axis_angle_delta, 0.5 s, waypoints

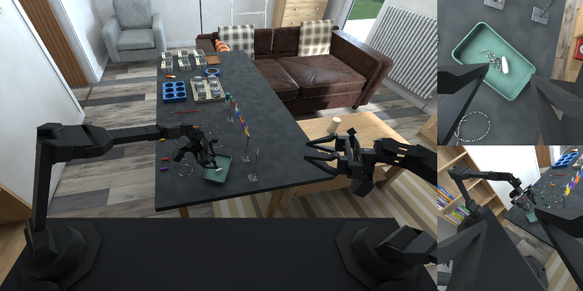R 223 -235 321, 35 89 -29, 88 -41 -22, 66. L 389 18 81, 4 -45 -89, -98 -17 4, 57. Camera -127 0 708, 69 0 -72, 0 -100 0

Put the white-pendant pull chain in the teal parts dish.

left position: -0.2 3.2 6.4; rotation: -0.98 -0.21 0.02 15.3; gripper: 6.6
